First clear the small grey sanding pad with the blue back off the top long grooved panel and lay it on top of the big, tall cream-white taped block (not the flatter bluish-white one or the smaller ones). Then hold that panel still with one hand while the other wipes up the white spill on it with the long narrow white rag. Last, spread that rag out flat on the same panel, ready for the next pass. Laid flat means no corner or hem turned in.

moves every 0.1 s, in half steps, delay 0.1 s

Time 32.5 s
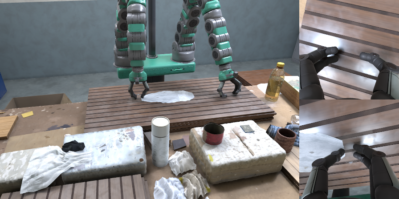C529 R478646527499600501400499498020t500481645i512518647m488518647e478525564 L608649530523590464408509462047t500532630i512468631m488468630e575531582

R436500498
R436502498502504501500
R437502496
R437500496500502500500
R435500495500502500500e445498492
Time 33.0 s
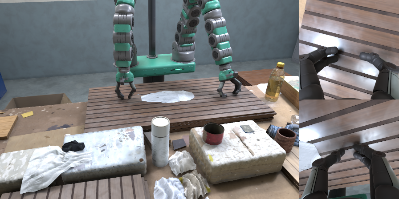C529 R461646526499600501400499502020t500481645i512518647m488518647e464525562 L608649530523590464408509462047t500532630i512468631m488468630e575531582

R437500493e448500492
R437500493499502502500e452500493
R438500495499504502500e454500494 Lt500503501
R445500495
R458500495
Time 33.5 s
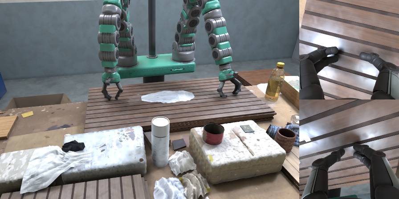C529 R445646524499600500400499505020t500481645i512518647m488518647e453525560 L608649530523590464408509462047t500532630i512468631m488468630e575532582

R477500497
Lt500502502
hold
hold
R517492501
